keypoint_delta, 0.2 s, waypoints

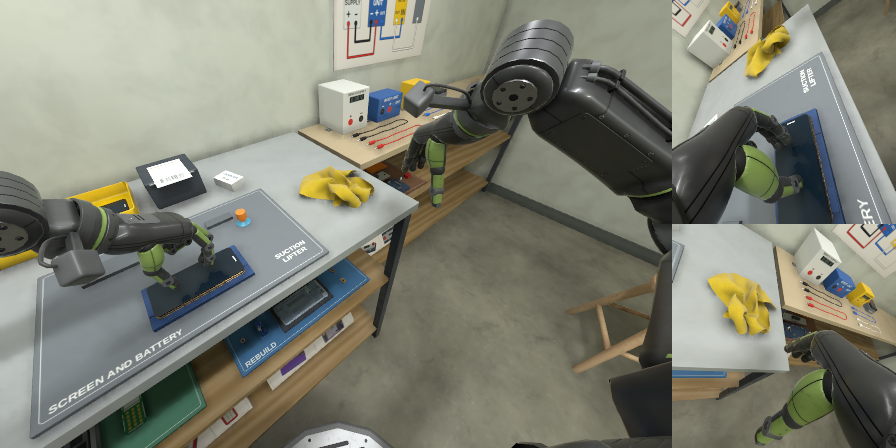R 157 252 390, 0 100 0, -19 0 98, 96, tips 15 -12 123, 21 106 124, 4 106 125, -13 107 122, -28 104 102. L -246 340 258, 0 100 3, -56 2 -82, 40, tips 15 -18 125, 24 -73 126, 7 -74 125, -10 -40 66, -21 -39 59. Base. Camera 1196, 0 68 74, 100 0 0

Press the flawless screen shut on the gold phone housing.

R500500500500500500500499500 L494450483487501482513499519t500511499i500489500m500489500r500500500l500500500 B500500500
